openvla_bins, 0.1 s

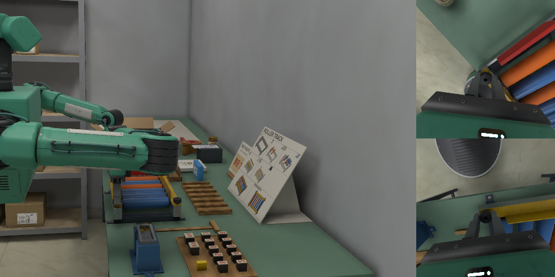R -298 199 1666, -3 98 19, -24 -19 95, 27. L -379 129 2022, -3 98 18, 81 13 -57, 25. Base. Camera 600, 3 -98 -19

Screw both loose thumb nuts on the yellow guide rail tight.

128 128 128 125 170 135 1 128 128 128 128 170 137 0 128 128 128
